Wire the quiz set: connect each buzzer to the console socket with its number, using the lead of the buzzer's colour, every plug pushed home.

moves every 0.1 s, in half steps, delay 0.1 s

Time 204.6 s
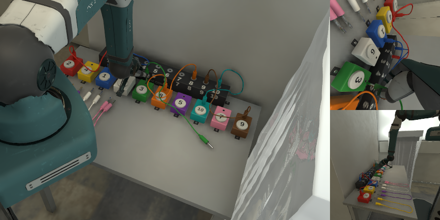C548 R501711481569565532448513585004t518533625i516558625m507545563e477584424

R500510500
R500510498t501508498i501492498
Rt502510497i501491497
Rt503511496i502489496
Rt503513496i502488496
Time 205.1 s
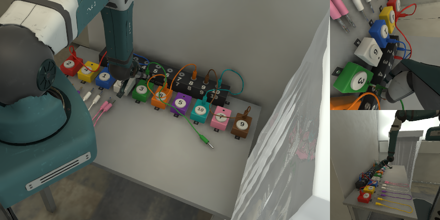C548 R501713481569565532448513584003t516534624i516558625m506545563e477586424

Rt503515495i502486495m500500499
R500500498t503516495i502485495
R500494498500500500500
R500490500
R500490500t502510497i502490496
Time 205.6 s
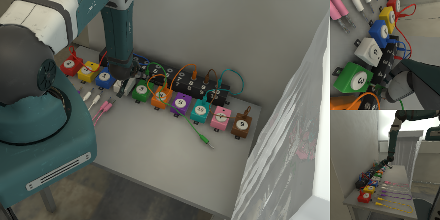C548 R501713481569565532448513584002t518535624i516557626m507545562e477585424

R500494500t501505498i501493497
hold
Ri501493498m500500501
Rt500507498i501494498
R500500500500500498500
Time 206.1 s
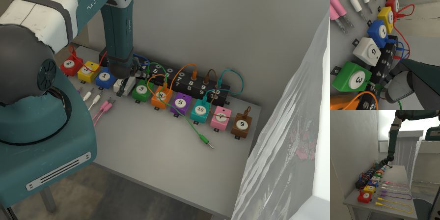C548 R501711481569565532448513584003t519534624i516557625m507545562e477584424

R498500496506494492500
R494502494511490483500
R496504494509494488500
R498506496504498496500
R500506500
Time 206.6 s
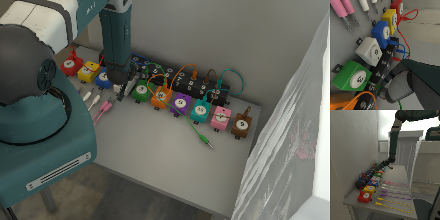C548 R501711481572557539445513583003t519534624i516558625m507545563e476587425

R500508500
R500510500
R500510500
R500506500
hold
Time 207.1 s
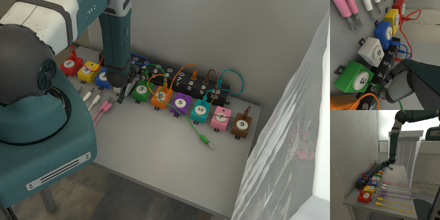C548 R501714481572557539445513583003t519534624i516558625m507545563e476590424

hold
R502502500t499508498i501492497
R502506500t499510497i501490496
R500510500502502502500i502490497
R500512500t500510497
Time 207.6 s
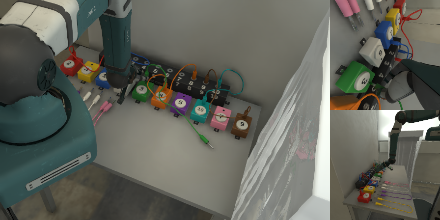C548 R501715481572557539445513583002t518534624i516558625m507545563e476590424

R500512498500500500500
R500514498t502511497i502488496
Rt502514496i502486495
R500506500t502516495i502484494
Rt502518493i503482492
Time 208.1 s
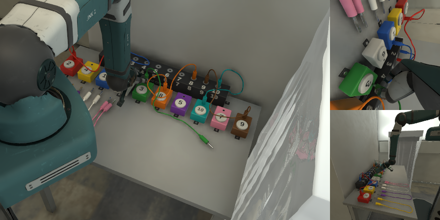C548 R501717481572557539446512583002t517535624i516557625m507545563e476593424

Rt503520492i504480491
Rt502516494i503484494
Rt501505499i501495499
R502498500500502502500t500499500i500502500
R504484500501508512500t500496500i499503500
